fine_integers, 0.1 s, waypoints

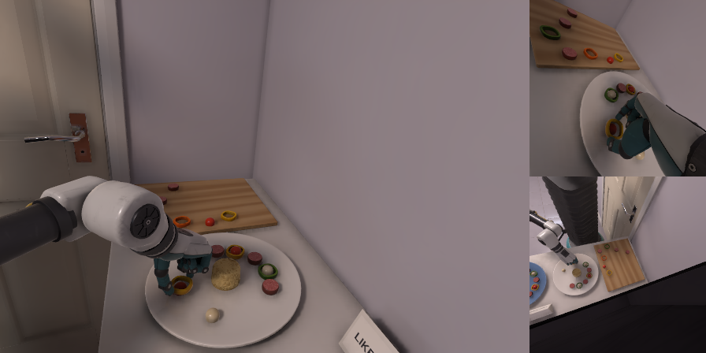R 416 -420 33, 0 0 -100, 99 13 0, 22, tips 14 21 124, 15 73 125, 7 44 67, -10 42 59, -22 40 54. Base. Camera 157 -765 432, 75 53 -39, 61 -79 11
41580,-42012,3274,20666,23632,27,2170,1401,2139,12378,1469,7260,12512,660,4358,6688,-965,4199,5891,-2151,4041,5390,0,0,0

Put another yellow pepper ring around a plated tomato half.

41593,-41969,2469,20637,23629,-12,683,1460,2539,12334,1519,6836,12452,656,4355,6831,-973,4166,5908,-2105,3992,5413,49,-22,-1
